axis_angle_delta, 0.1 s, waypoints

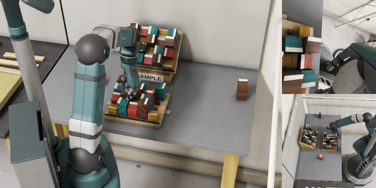R 263 358 152, -38 29 -88, 19 -90 -39, 31, tips 16 15 124, 15 79 126, 7 43 74. Base. Camera 52 -913 1270, 16 73 -66, 97 -25 -4

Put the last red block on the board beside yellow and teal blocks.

position: -1.9 4.6 -1.0; rotation: 0.40 0.03 0.92 37.6; gripper: 3.0; thumb: 0.0 0.0 0.0; index: 0.0 0.1 0.0; middle: 0.0 0.0 -0.1
base: 0.0 0.0 0.1
